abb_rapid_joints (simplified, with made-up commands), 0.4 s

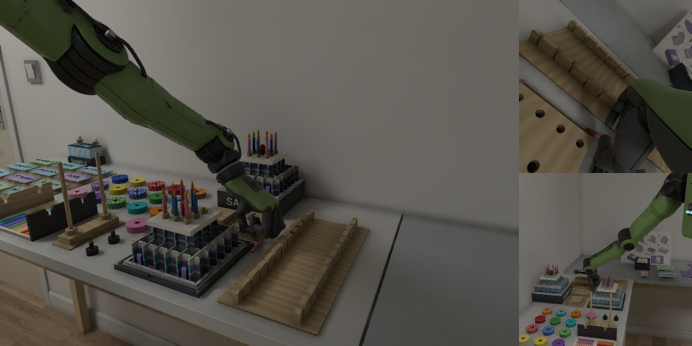R joints 19 38 24 -60 96, 287 -642 10, -10 4 -99, -44 -90 0, 6, tips 17 32 106, 18 62 108, 6 43 74, -10 40 66. Torso joints 930. Base. Camera -397 -620 367, 96 -3 -29, -4 -100 0
MoveAbsJ [19.1,38.5,24.2,-59.8,95.8], v10, fine, tool0;
g_MoveTo 5.9;
Set_thumb [17.5,31.9,106.1];
Set_index [17.8,62.1,108.0];
Set_middle [5.9,43.5,74.3];
Set_ring [-10.0,40.4,65.8];
Set_torso [930.3];
Set_base [0.0,0.0,0.0];

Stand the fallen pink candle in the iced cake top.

MoveAbsJ [19.4,38.5,23.6,-59.4,95.7], v10, fine, tool0;
g_MoveTo 6.1;
Set_thumb [17.4,30.9,106.2];
Set_index [17.6,61.4,107.6];
Set_middle [6.3,43.5,74.3];
Set_ring [-9.7,40.3,65.8];
Set_torso [928.7];
